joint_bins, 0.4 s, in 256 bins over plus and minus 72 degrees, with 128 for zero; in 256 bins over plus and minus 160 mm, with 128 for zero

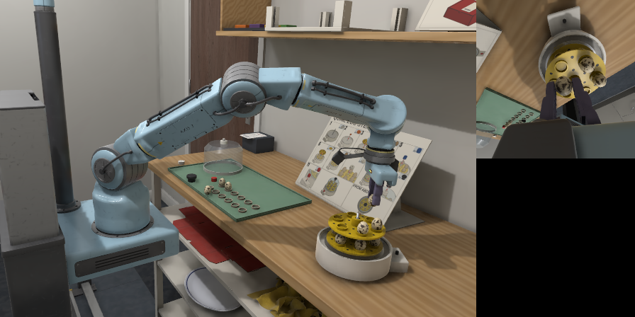R joints 56 52 32 59 -52 90 -20, 541 -439 168, 0 1 -100, -57 -82 -1, 24. Torso joints 524. Base. Camera -208 -975 514, 53 80 -30, 84 -54 4

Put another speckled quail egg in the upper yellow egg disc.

129 131 128 133 130 119 133 76 128 128 128 128
